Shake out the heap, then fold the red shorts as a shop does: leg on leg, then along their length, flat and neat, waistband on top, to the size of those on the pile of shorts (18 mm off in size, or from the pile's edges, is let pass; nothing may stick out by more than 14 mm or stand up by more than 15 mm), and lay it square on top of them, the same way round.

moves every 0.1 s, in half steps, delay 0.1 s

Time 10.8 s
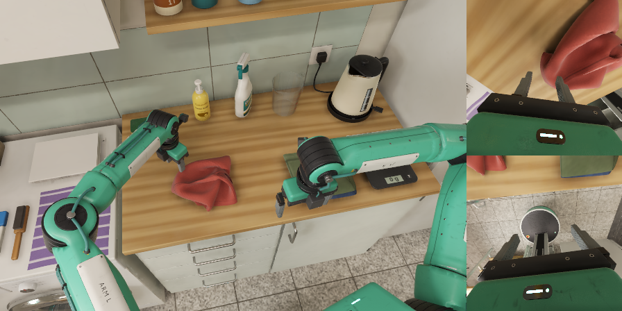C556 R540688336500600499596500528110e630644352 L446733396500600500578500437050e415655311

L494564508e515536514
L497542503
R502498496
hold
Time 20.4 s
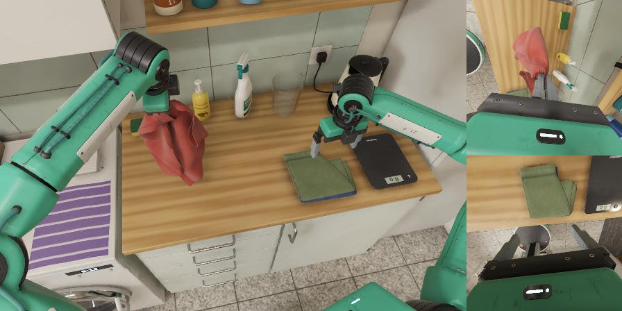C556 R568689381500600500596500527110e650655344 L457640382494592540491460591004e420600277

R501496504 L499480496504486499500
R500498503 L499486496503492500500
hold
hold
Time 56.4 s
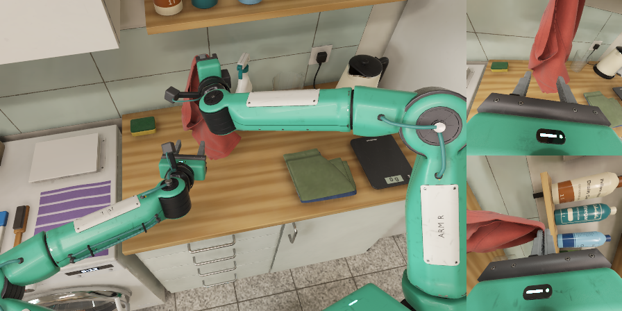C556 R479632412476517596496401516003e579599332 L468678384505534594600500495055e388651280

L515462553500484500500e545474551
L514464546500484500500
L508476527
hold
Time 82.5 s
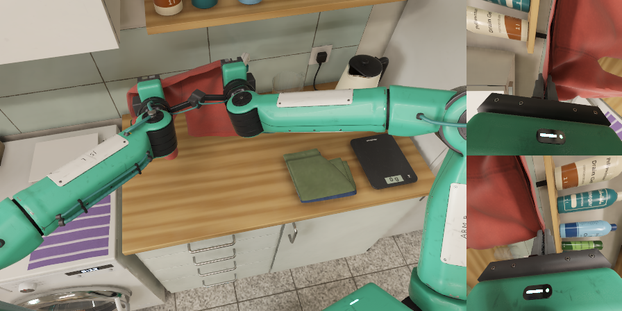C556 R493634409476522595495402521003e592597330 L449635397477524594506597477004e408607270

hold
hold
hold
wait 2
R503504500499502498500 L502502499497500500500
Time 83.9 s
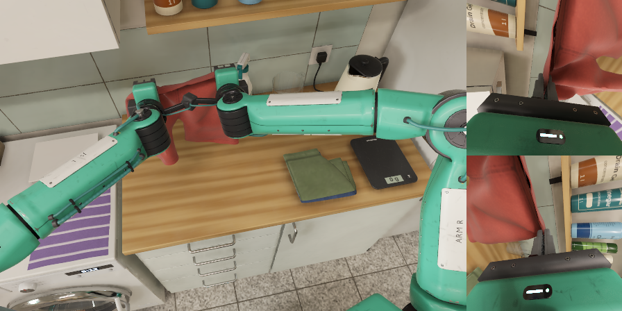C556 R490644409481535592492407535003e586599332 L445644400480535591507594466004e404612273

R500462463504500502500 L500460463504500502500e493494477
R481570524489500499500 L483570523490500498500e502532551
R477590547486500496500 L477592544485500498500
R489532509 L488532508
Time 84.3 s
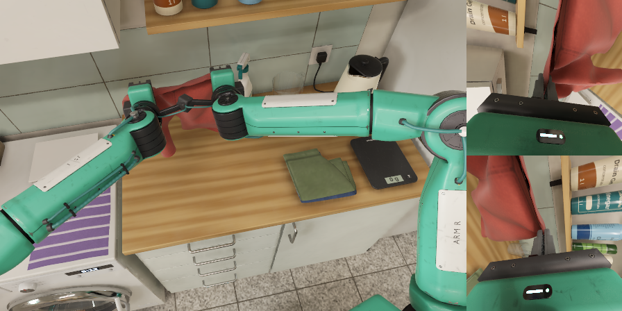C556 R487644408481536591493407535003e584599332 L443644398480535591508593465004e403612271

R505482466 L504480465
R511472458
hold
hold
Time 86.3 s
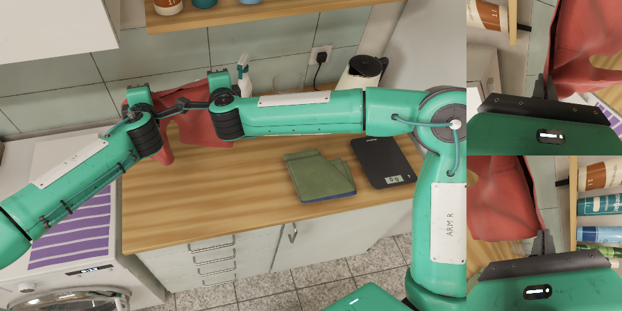C556 R486645406481537591492407536003e584599332 L442644396480537591508593463004e402612269

hold
hold
hold
hold
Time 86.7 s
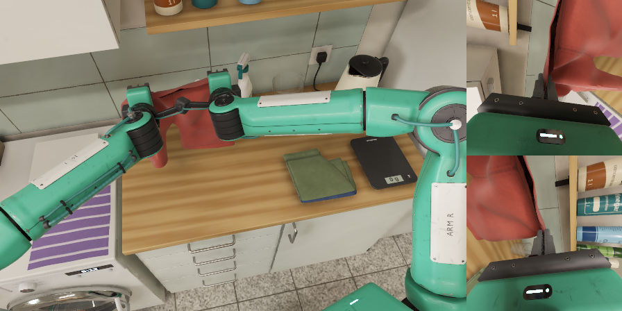C556 R486645406481537591492407536003e584599332 L442644396480537591508593463004e402612269

hold
hold
hold
hold
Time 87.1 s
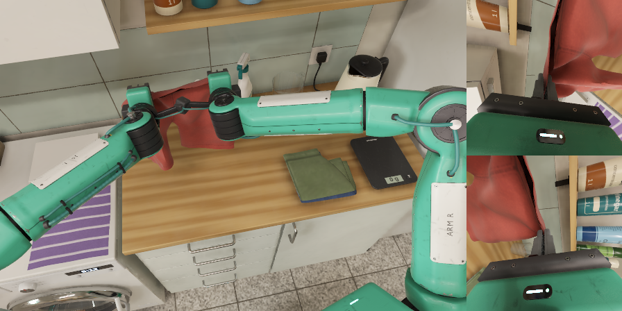C556 R486645406481537591492407536003e584599332 L442644396480537591508593463004e402612269

hold
hold
hold
hold
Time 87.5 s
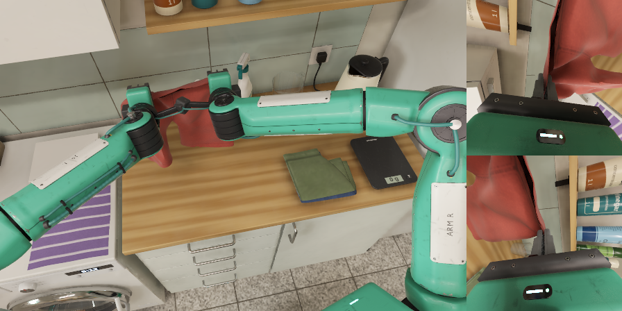C556 R486645406481537591492407536003e584599332 L442644396480537591508593463004e402612269

hold
hold
hold
hold
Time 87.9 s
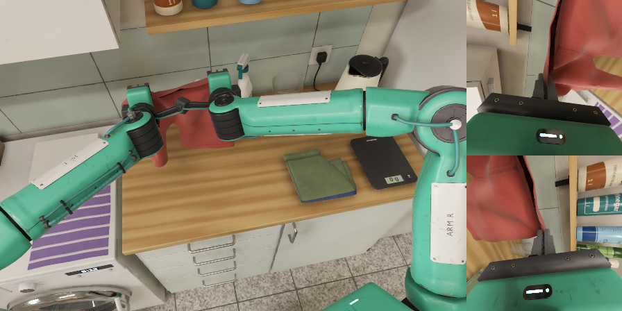C556 R486645406481537591492407536003e584599332 L442644396480537591508593463004e402612269

hold
hold
hold
hold
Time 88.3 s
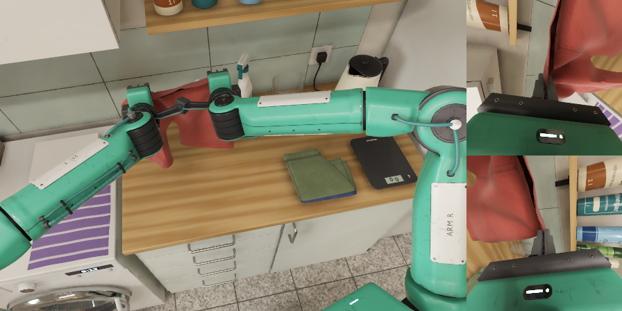C556 R486645406481537591492407536003e584599332 L442644396480537591508593463004e402612269

hold
hold
hold
hold
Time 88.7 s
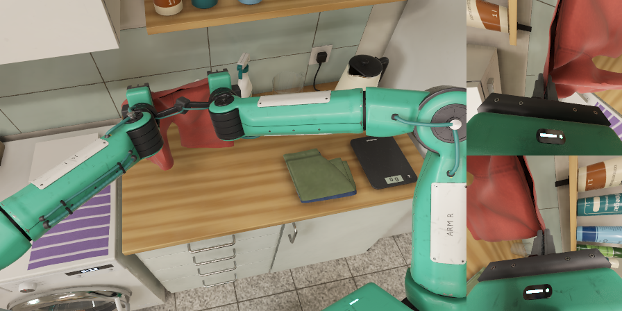C556 R486645406481537591492407536003e584599332 L442644396480537591508593463004e402612269

hold
hold
hold
hold
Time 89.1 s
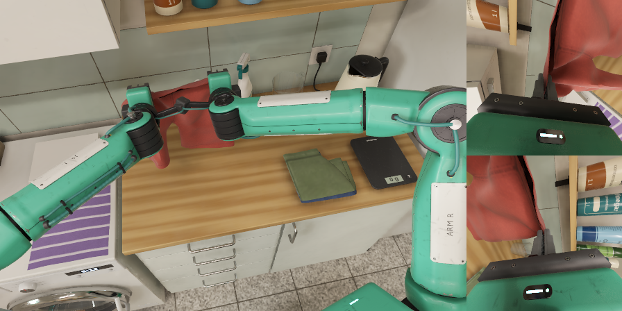C556 R486645406481537591492407536003e584599332 L442644396480537591508593463004e402612269

hold
hold
hold
hold
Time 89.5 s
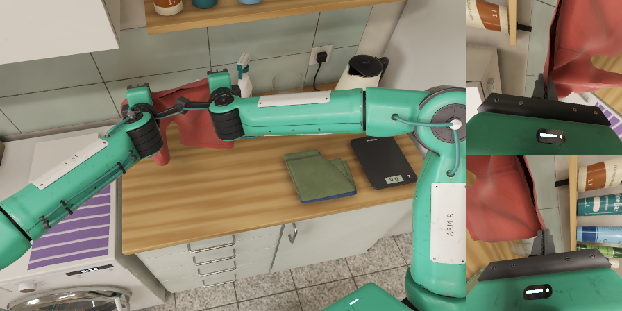C556 R486645406481537591492407536003e584599332 L442644396480537591508593463004e402612269

hold
hold
hold
hold
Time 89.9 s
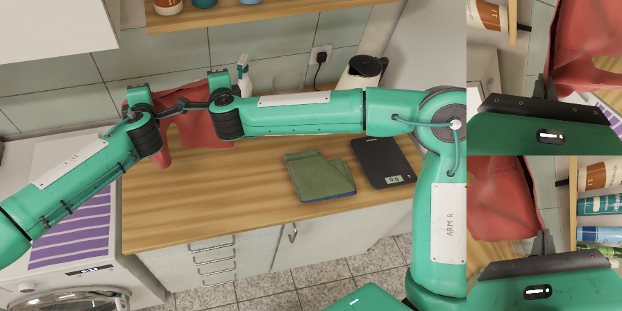C556 R486645406481537591492407536003e584599332 L442644396480537591508593463004e402612269

hold
hold
hold
hold
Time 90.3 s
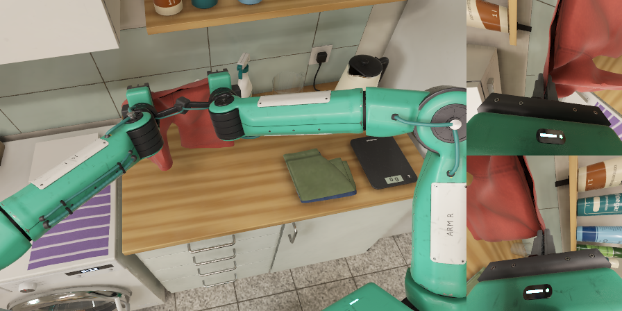C556 R486645406481537591492407536003e584599332 L442644396480537591508593463004e402612269

hold
hold
hold
hold
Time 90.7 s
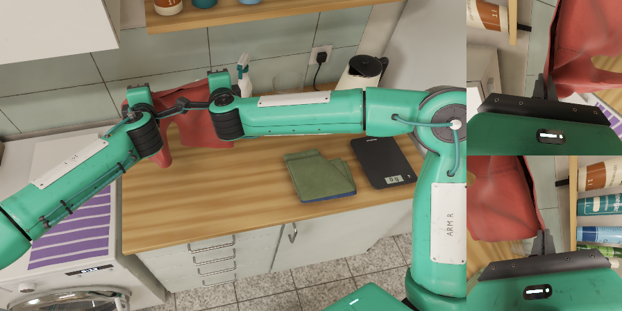C556 R486645406481537591492407536003e584599332 L442644396480537591508593463004e402612269

hold
hold
hold
hold
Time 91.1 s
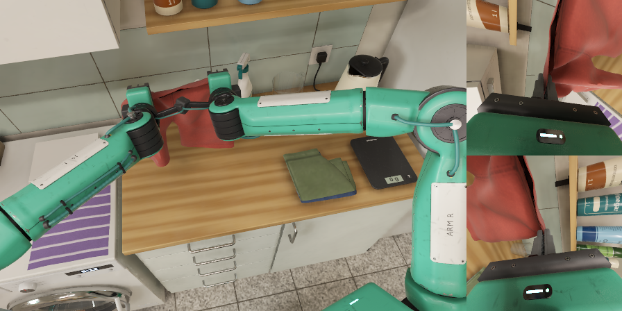C556 R486645406481537591492407536003e584599332 L442644396480537591508593463004e402612269

hold
hold
hold
hold
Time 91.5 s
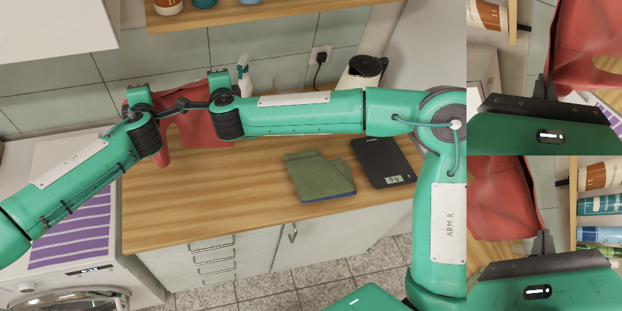C556 R486645406481537591492407536003e584599332 L442644396480537591508593463004e402612269

hold
hold
hold
hold
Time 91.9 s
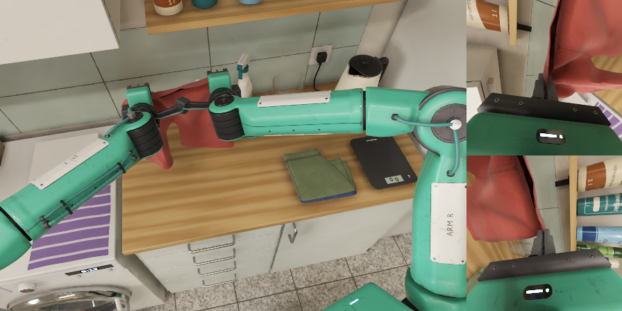C556 R486645406481537591492407536003e584599332 L442644396480537591508593463004e402612269

hold
R503500503 L501498502
R499500508 L501500507
R497504518 L499502517
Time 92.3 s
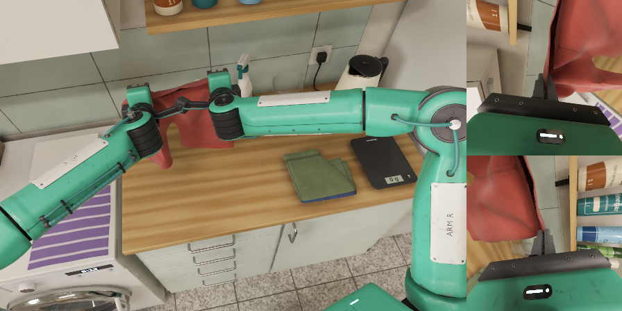C556 R486645406481537591492407536003e584599332 L442644396480537591508593463004e402612270

R495508525 L495506525
R495510534501500502500 L493510535503500500500
R492512539 L492514539
R491516542504500502500 L491516542504500502500e512516535
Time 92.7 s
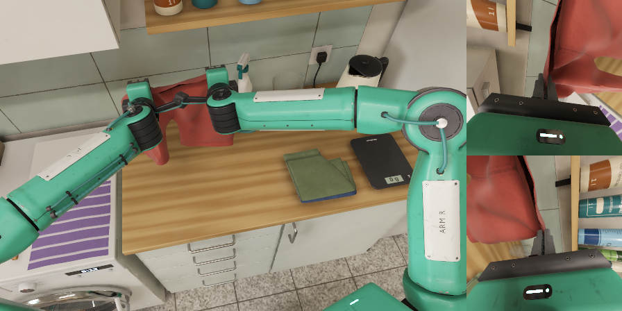C556 R485647413481537591492407536003e581601335 L440647403480537591508593464004e403614273

R490518543 L491518542e515514535
R491520542503500500500 L491520542e513518536
R491520542503500500500 L491520542503500500500e510522536
R493522541e473526518 L490522540e510524536
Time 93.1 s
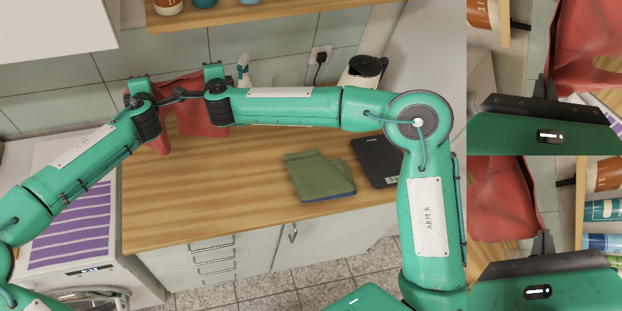C556 R482651423481535592492406535003e577607339 L438651413480535591507594465004e405617280

R493524541e471524515 L492524539e510522536
R493526538e472526514 L492524536e512524538
R495528536e472532516 L495528536e513526536
R495530536e473534518 L493530535e513526536
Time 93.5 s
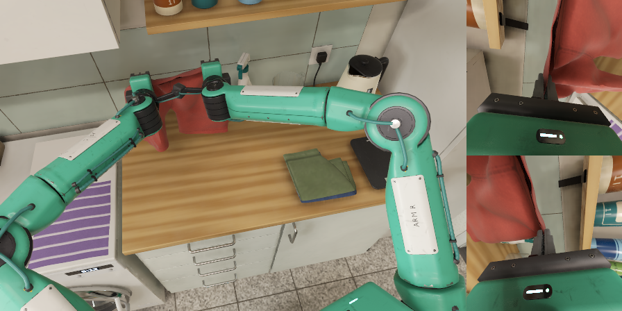C556 R480658432481535592492406534003e572611341 L435657421480535592507594466004e407621287

R495530534e475534517 L493530535e513526534
R497528527 L495526528e511524531
R499522520 L496520520e508522525
R499512511 L499512511e507516518
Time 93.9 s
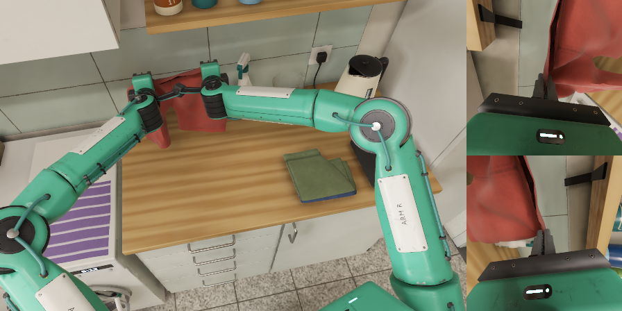C556 R478664439481535592492406534003e568617344 L434664429480535592507594466004e409626293

R501506507 L502506506e507512515
Le506506510
L502498499
R503498497
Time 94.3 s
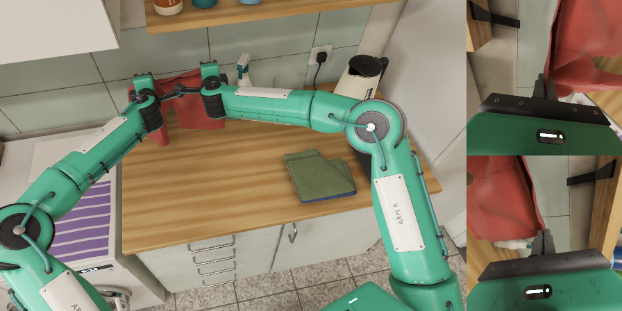C556 R478666440481535592492406534003e567619345 L433665430480534592507594466004e410628295

hold
hold
L503498497
hold
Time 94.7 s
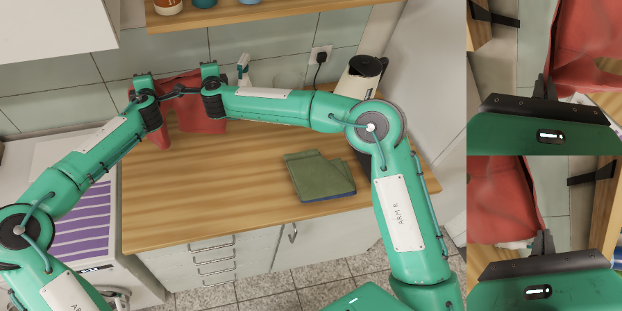C556 R478666440481535592492406534003e567619345 L433665430480534592507594466004e410628295

R505496496
hold
hold
hold
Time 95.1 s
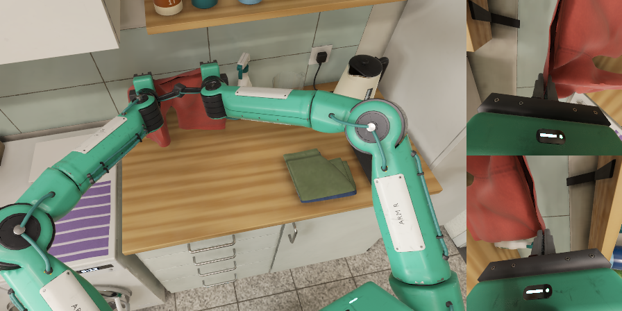C556 R478666440481535592492406534003e567619345 L433665430480534592507594466004e410628295

hold
R502502496 L502502496
R503508492 L502506493
R505516488 L505514488
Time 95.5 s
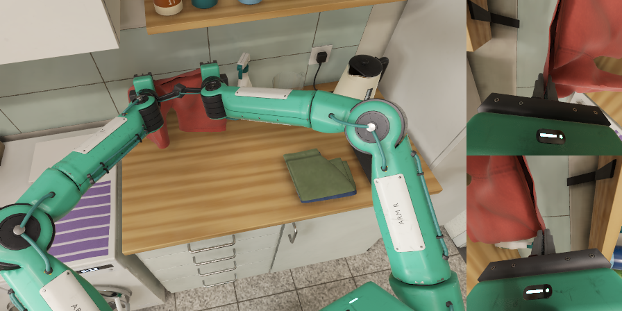C556 R478666440481535592493406534003e567619345 L433666430480534592507594466004e410628295

R507522483 L506522482
R509530477 L507530475
R508536469 L508534469
R510536462 L510534462
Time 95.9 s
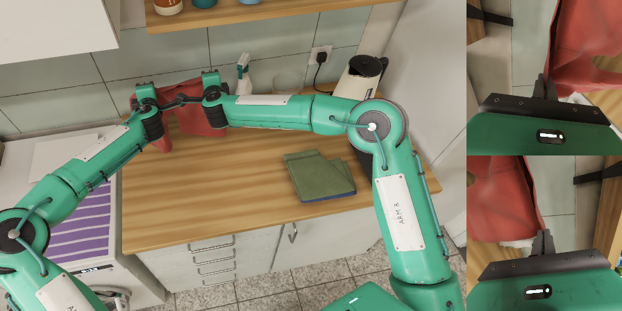C556 R479672436481535592493406534003e568619346 L434672426480534592507594466004e407630294

R511534458497500500500 L511534458497500500500e485508489
R513530457496500498500 L512532455494500500500
R513532457494500500500 L512530455494500500500
R513534457 L510534457496500498500
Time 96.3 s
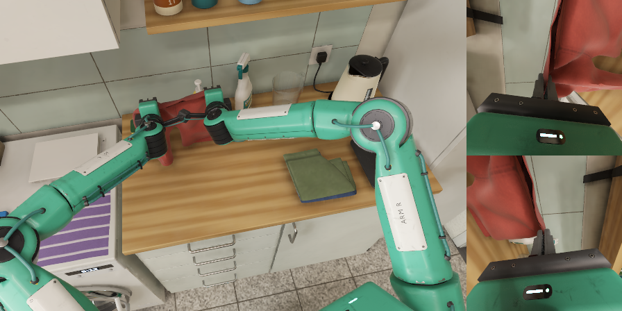C556 R480678429481536591492407535003e569618346 L436678419480536591507593465004e403632290

R511536458496500498500 L510536457496500498500
R510536460496502498500 L509536458
R510536460496502498500 L510534460496500501500
R510536460496500498500 L510536460494500500500e492508494
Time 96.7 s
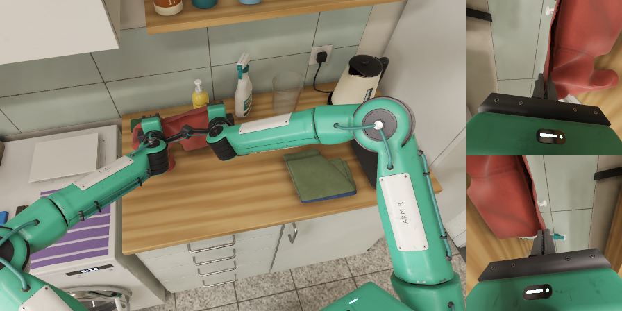C556 R482686420481539590492408538003e570618346 L437686410480539590508592462004e399635287

R511536461494500500500 L510536460e492508494
R511538461 L513536460496500498500
R511538461497500500500 L511538461494500500500
R510540460496500498500 L508538461
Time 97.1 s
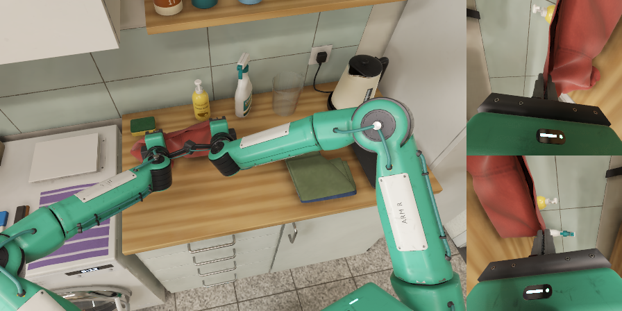C556 R484695411481542589491409541003e570619346 L439695401481542589509591459004e396637285

R510538462496500498500 L510538460497500500500
R510538462496500498500 L510536460496500498500
R511536461 L511538461494500500500
R511538461496500498500 L510538462e486530496
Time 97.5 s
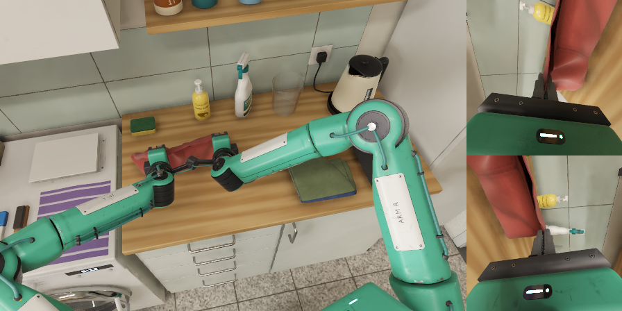C556 R485704403482545588490410543003e569621347 L440703393481544588510590457004e393641283

R511538461494500500500 L511538461496500498500e481542493
R508538461494500500500 L508538461496500498500
R508538461 L508538461494500500500
R511540461496502498500 L511536461494500500500
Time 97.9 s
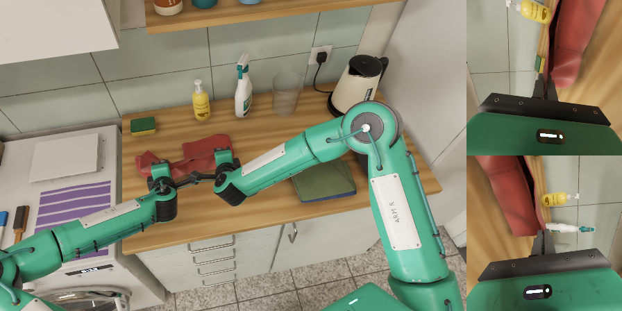C556 R487712395482547586490412546003e567623348 L442712385481547586510588454004e389648281

R511540461493500498500 L511538461494500500500
R511540464494500500500 L510540462494500500500
R511540464494500500500 L510540462493502498500
R510542462493500498500 L510540462493500498500
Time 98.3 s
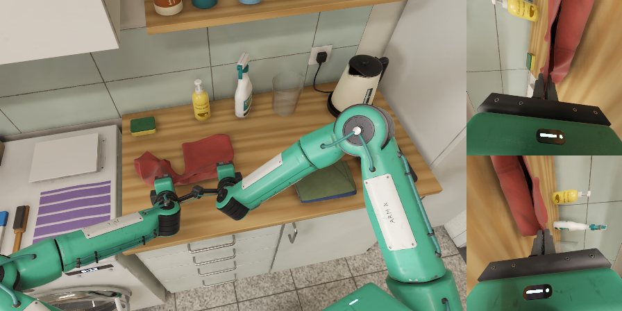C556 R489721387482551584489414550003e564626349 L444720377481551584510586450004e388652280

R510540462493500498500 L510540462494500500500e496516501
R511540461494500500500 L511540461494500500500
R511540461494500500500 L511538461494500500500e490530495
R511540461496500498500 L511540461494500500500e485546489
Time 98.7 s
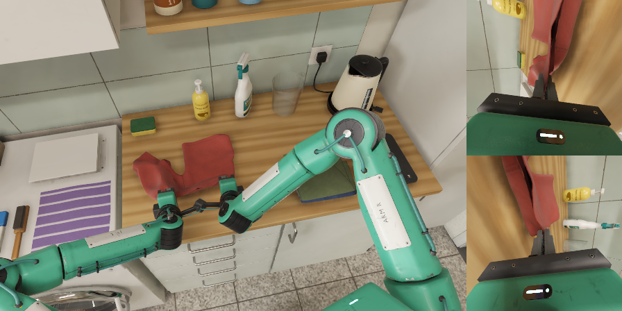C556 R490728380482554582489416553003e562631350 L445728371482554582511584447004e386656280

R510538462495500497500 L511538461494500500500
R510536460493500498500 L508536461493500498500
R511534458494500500500 L511534458
R511534458494500500500 L511532458496500498500
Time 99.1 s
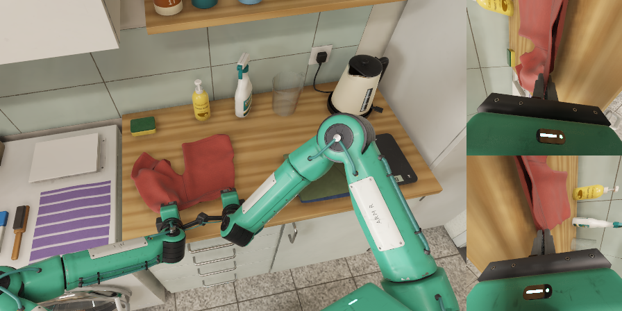C556 R492737371483558580488419557003e558635351 L447737362483558580512581443004e384663278

R511530461494500500500 L511530458494500500500
R511526464496502498500 L510524462494500500500
R509520468496500498500 L508518469496500498500
R507512478497500500500 L507512478
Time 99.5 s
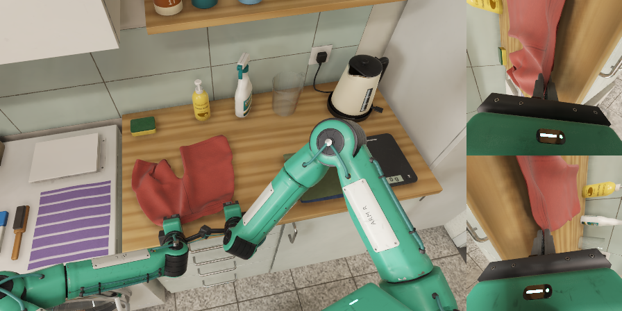C556 R494744363484561578487421559003e555640352 L449743354483561578512580441004e383668277

R505506488 L507506486497500500500
L505502493
R503500497
hold
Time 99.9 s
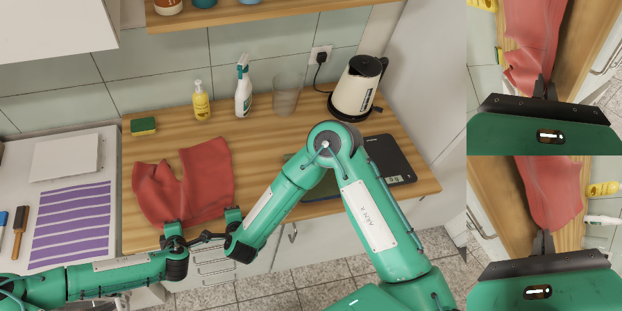C556 R494745361484562577487421560003e554641352 L449745351483562577513579439004e383669276

hold
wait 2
R503496500500500500527 L502494499501500502526
R503494500 L502492499e504494505
R503492497 L503492497e504492505
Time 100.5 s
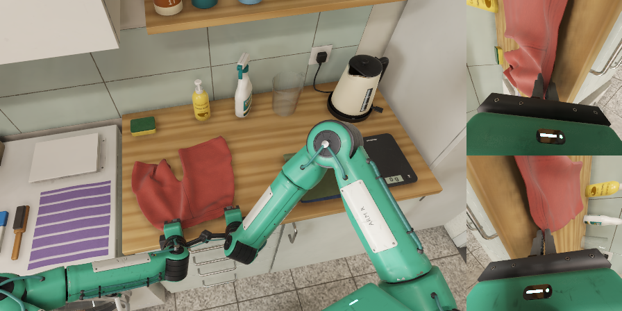C556 R494745361484562577487421560015e554641352 L449745351483562577513579440016e383669276

R503492497 L505494496
hold
hold
hold
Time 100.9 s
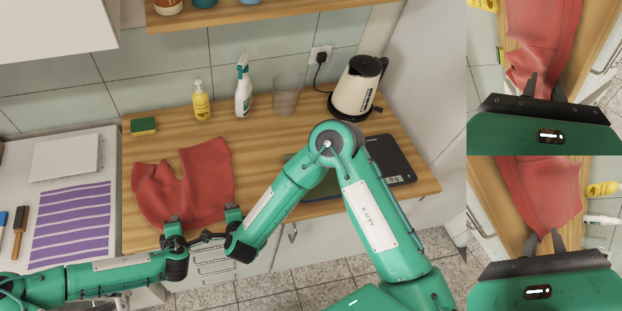C556 R494744361484562577487421560030e555640351 L449744351483561577513579440030e383668276

hold
R503496495 L503498495
R504496489 L505496488
R506494479 L507494475e488514484
R506492471 L508492467e486528475
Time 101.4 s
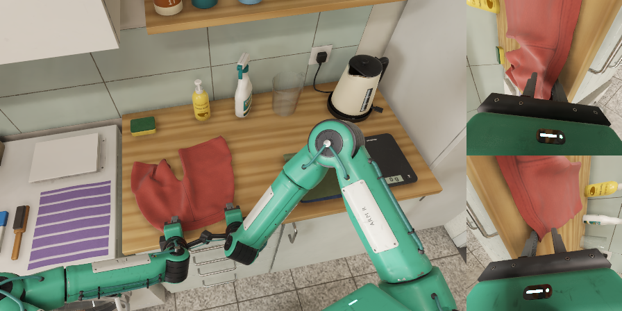C556 R494744360484562577487421560030e554640351 L450744350483561577513579440030e383668276

R508490467 L511490461
R510492465 L510490460
R511492467 L511490461
R509492468 L511492464
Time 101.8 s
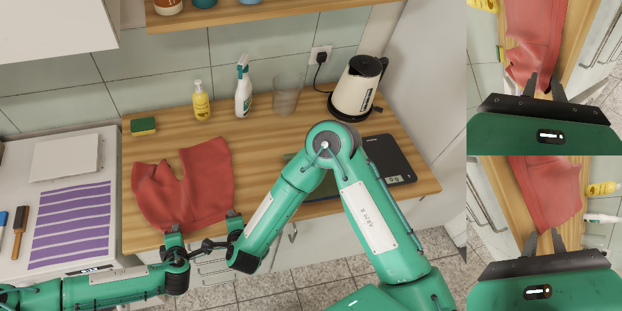C556 R496742353484562577487421560030e553639350 L451742342483561577513579440030e381672272

R506494476 L509494471
R505496485 L506496482
L505498490
R503498497
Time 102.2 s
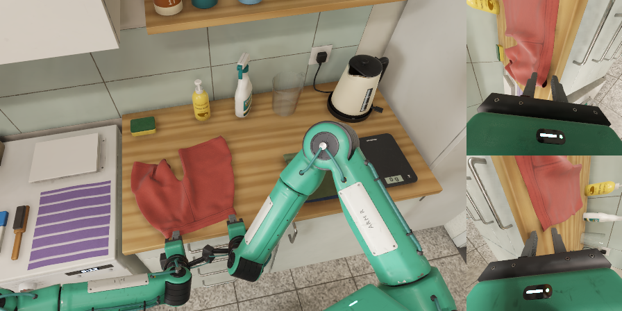C556 R497741349484562577487421560030e551639349 L452741337483561577513579440030e380673270

hold
hold
R503494497497502500540 L499492498499498498540
R503488497496504501500 L497486497496494498500
R504480499493510501500 L495476497493488495500
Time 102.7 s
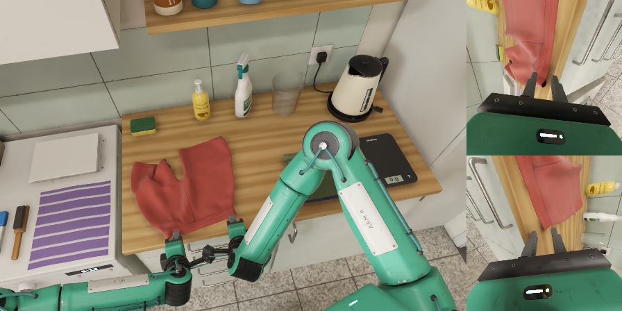C556 R497741349484562577487421560030e551638349 L453741336483562577513579440030e380673269

R507472499487514501500 L492466497489482494500e505470506
R507460502484518500500 L486454499486476493500e504456507
R507454502482522500500 L484448500482470492500
R508452501479526500500 L483446502481466490500
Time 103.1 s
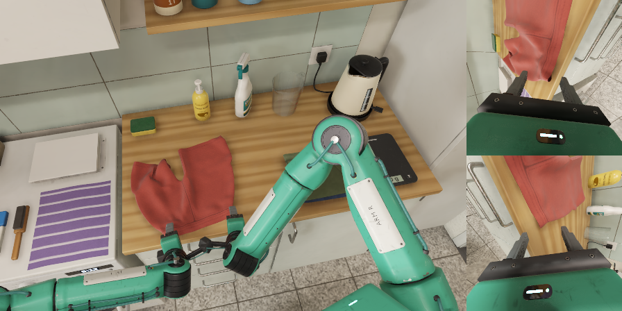C556 R497735349491568573494427568070e556634350 L450734336477568570524573436070e380667270

R508452501477526501500 L481444503481466490500
R506452500477526501500 L483446504481468490500
R506454500477524501500 L484450506481466490500
R504456502477524501500 L488454508481466490500
